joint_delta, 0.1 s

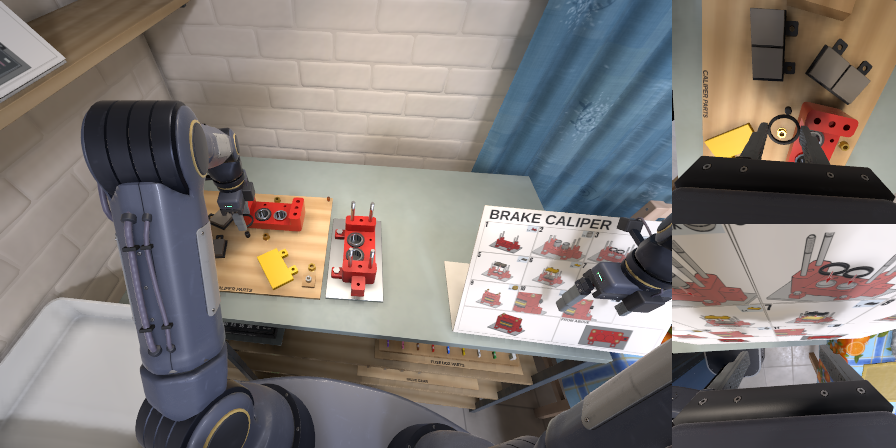R joints -23 20 -61 102 1 56 -42, 383 -419 962, 0 0 -100, 12 -99 0, 100. L joints -14 36 -42 88 5 55 82, 493 353 916, 0 1 -100, 97 25 0, 45. Torso joints 492. Base. Head 12 50. Camera 48 15 1501, 62 13 -77, 20 -98 0

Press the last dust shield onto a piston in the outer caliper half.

L480545523431511540521490
